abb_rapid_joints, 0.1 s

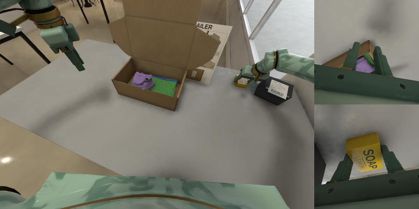R joints 99 47 -113 52 -100 56 -171, 674 -488 23, 37 -10 -92, 28 96 1, 57. L joints 112 57 -82 103 148 -132 36, 490 300 243, 0 -1 -100, 87 49 0, 30. Torso joints 254. Base. Head 3 56. Camera 173 4 476, 56 3 -83, 5 -100 0
T_ROB_R: MoveAbsJ [98.7,47.0,-112.9,51.9,-99.7,56.3,-171.2], vmax, fine, tool0;
T_ROB_R: g_MoveTo 56.9;
T_ROB_L: MoveAbsJ [111.7,56.8,-81.7,102.9,148.5,-132.4,35.9], vmax, fine, tool0;
T_ROB_L: g_MoveTo 29.5;
Set_torso [254.0];
Set_base [0.0,0.0,0.0];
Set_head [3.0,56.1];

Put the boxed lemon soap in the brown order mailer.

T_ROB_R: MoveAbsJ [98.6,47.0,-112.9,52.0,-99.8,56.2,-171.0], vmax, fine, tool0;
T_ROB_R: g_MoveTo 51.9;
Set_base [0.2,-0.3,0.0];
